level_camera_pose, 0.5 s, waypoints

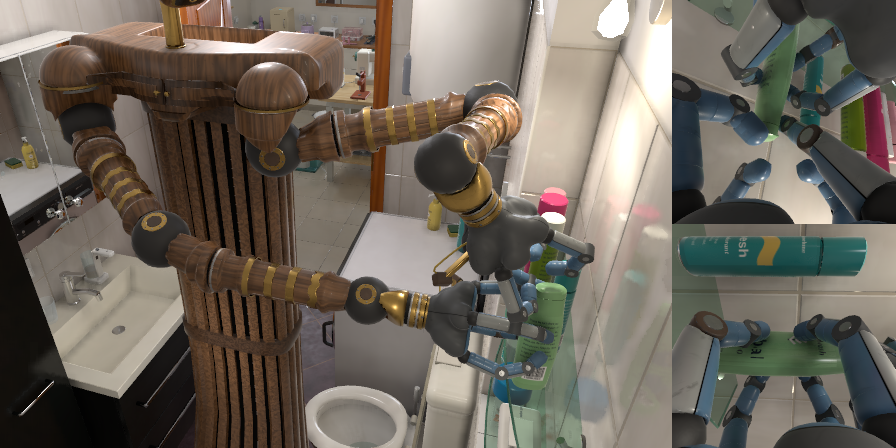R 324 605 652, 96 5 -26, -15 -71 -69, 47, tips 0 -36 177, 31 -2 177, -3 31 177, -33 3 177. L 321 524 674, 63 78 5, -70 54 46, 15, tips 0 0 179, 34 0 132, 0 -34 132, -34 0 132. Camera 713, 0 52 86, 100 0 0
R581651413596505474485429431047t500500500i500500500m500500500r500500500 L580631419563578505430554546015t500500500i500500500m500500500r500500500

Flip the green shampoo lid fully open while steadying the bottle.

R581651413596505474485429431032t500514494i480512490m513482491r517485492 L581628418563577505430554546014
